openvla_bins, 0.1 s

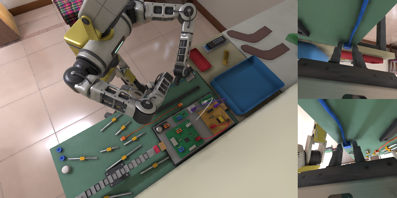R -30 10 891, -61 58 54, 51 81 -30, 27. L 293 -168 972, 56 -5 83, -51 -80 30, 27. Base. Camera 1631, 3 -36 -93

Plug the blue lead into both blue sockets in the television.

128 128 128 128 128 128 0 128 128 128 128 128 128 0 128 128 128
